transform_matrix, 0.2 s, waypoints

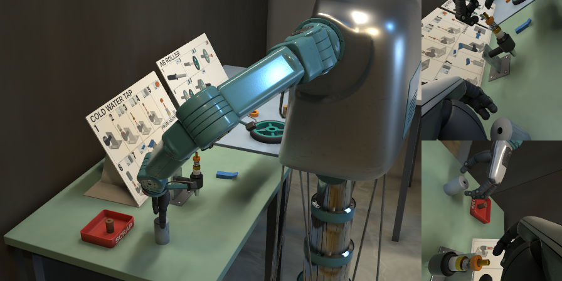R 378 130 159, 36 -20 -91, 51 86 1, 20, tips 17 23 106, 17 71 107, 6 43 72. L 362 344 77, 0 -1 -100, -60 80 0, 51, tips 15 -14 124, 21 -80 125, 4 -80 125. Base. Camera -300 1354 886, 41 -80 -44, -89 -45 -1
right matrix: -0.783 0.507 0.362 0.378 0.464 0.862 -0.204 0.130 -0.415 0.008 -0.910 0.159; gripper: 0.020; thumb: 0.017 0.023 0.106; index: 0.017 0.071 0.107; middle: 0.006 0.043 0.072
left matrix: -0.800 -0.600 -0.002 0.362 -0.600 0.800 -0.006 0.344 0.005 -0.004 -1.000 0.077; gripper: 0.051; thumb: 0.015 -0.014 0.124; index: 0.021 -0.080 0.125; middle: 0.004 -0.080 0.125
base: 0.000 0.000 0.000

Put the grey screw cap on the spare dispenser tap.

right matrix: -0.784 0.507 0.358 0.378 0.464 0.862 -0.204 0.129 -0.412 0.006 -0.911 0.177; thumb: 0.017 0.022 0.106; index: 0.017 0.072 0.107; middle: 0.006 0.043 0.074
left matrix: -0.771 -0.637 -0.001 0.361 -0.637 0.771 -0.006 0.343 0.004 -0.004 -1.000 0.059; gripper: 0.040; thumb: 0.015 -0.020 0.124; index: 0.021 -0.075 0.125; middle: 0.005 -0.075 0.125
base: -0.001 0.000 0.000
